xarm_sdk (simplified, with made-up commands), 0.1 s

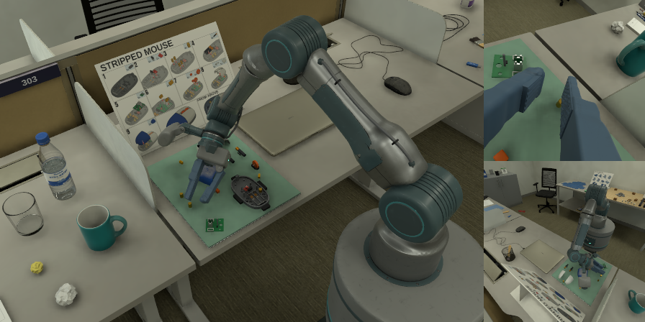R 501 281 53, -42 74 -53, 82 56 12, 27. Base. Camera -283 645 981, 60 -41 -69, -58 -81 -3
arm.set_servo_cartesian([501.0, 280.6, 53.5, 167.2, -57.0, 134.8])
arm.set_gripper_position(251)
base.move(0.0, 0.0, 0.0)

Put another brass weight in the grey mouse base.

arm.set_servo_cartesian([507.4, 296.7, 49.8, 167.2, -57.5, 133.3])
base.move(-0.1, 0.1, 0.0)
